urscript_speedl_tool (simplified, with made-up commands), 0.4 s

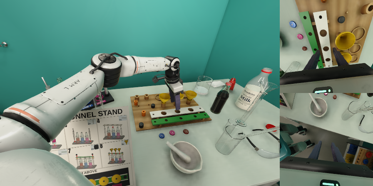R 334 330 49, -6 98 19, 95 0 31, 42. L 206 439 515, 26 97 5, -17 0 98, 58. Base. Head 36 35. Camera 527, 0 57 82, 100 0 0

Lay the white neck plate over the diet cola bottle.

right: speedl(in_tool([0.000, 0.000, 0.000, 0.00, 0.00, 0.00]), a=5)
right: rq_move(171)
left: speedl(in_tool([0.004, 0.008, 0.102, 0.00, 0.00, 0.00]), a=5)
left: rq_move(139)
set_base([0.000, 0.000, 0.000])
set_head([0.00, 0.00])
